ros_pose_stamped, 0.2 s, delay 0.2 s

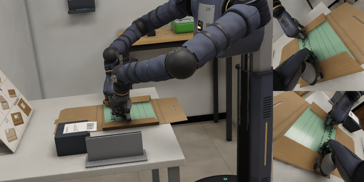R 443 -221 8, -8 -24 -97, 33 91 -25, 6, tips 17 32 106, 18 62 108, 6 43 74, -10 40 66, -21 39 59. L 465 -15 8, 2 25 -97, 7 97 25, 6, tips 17 -32 106, 18 -63 108, 6 -43 74, -10 -41 66, -22 -39 59. Camera 812 1284 616, -27 -90 -34, -94 32 -9
right_pose: {position: {x: 0.4434, y: -0.2210, z: 0.0080}, orientation: {x: -0.172, y: -0.977, z: 0.124, w: 0.020}}
right_gripper: {position: 0.0057}
right_thumb: {thumb_x: 0.0173, thumb_y: 0.0319, thumb_z: 0.1065}
right_index: {index_x: 0.0178, index_y: 0.0618, index_z: 0.1078}
right_middle: {middle_x: 0.0065, middle_y: 0.0434, middle_z: 0.0741}
right_ring: {ring_x: -0.0100, ring_y: 0.0404, ring_z: 0.0658}
right_little: {little_x: -0.0213, little_y: 0.0386, little_z: 0.0592}
left_pose: {position: {x: 0.4647, y: -0.0145, z: 0.0083}, orientation: {x: 0.035, y: 0.991, z: 0.127, w: 0.005}}
left_gripper: {position: 0.0059}
left_thumb: {thumb_x: 0.0173, thumb_y: -0.0320, thumb_z: 0.1063}
left_index: {index_x: 0.0177, index_y: -0.0626, index_z: 0.1083}
left_middle: {middle_x: 0.0064, middle_y: -0.0432, middle_z: 0.0742}
left_ring: {ring_x: -0.0097, ring_y: -0.0405, ring_z: 0.0658}
left_little: {little_x: -0.0216, little_y: -0.0392, little_z: 0.0592}

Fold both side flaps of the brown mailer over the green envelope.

right_pose: {position: {x: 0.4431, y: -0.2165, z: 0.0009}, orientation: {x: -0.170, y: -0.969, z: 0.175, w: 0.032}}
right_gripper: {position: 0.0040}
right_thumb: {thumb_x: 0.0173, thumb_y: 0.0320, thumb_z: 0.1068}
right_index: {index_x: 0.0176, index_y: 0.0591, index_z: 0.1076}
right_middle: {middle_x: 0.0064, middle_y: 0.0434, middle_z: 0.0742}
right_ring: {ring_x: -0.0101, ring_y: 0.0405, ring_z: 0.0660}
right_little: {little_x: -0.0210, little_y: 0.0393, little_z: 0.0587}
left_pose: {position: {x: 0.4599, y: -0.0262, z: 0.0239}, orientation: {x: 0.030, y: 0.997, z: 0.068, w: 0.005}}
left_gripper: {position: 0.0038}
left_thumb: {thumb_x: 0.0174, thumb_y: -0.0325, thumb_z: 0.1060}
left_index: {index_x: 0.0187, index_y: -0.0587, index_z: 0.1073}
left_middle: {middle_x: 0.0064, middle_y: -0.0433, middle_z: 0.0738}
left_ring: {ring_x: -0.0098, ring_y: -0.0405, ring_z: 0.0660}
left_little: {little_x: -0.0214, little_y: -0.0392, little_z: 0.0593}
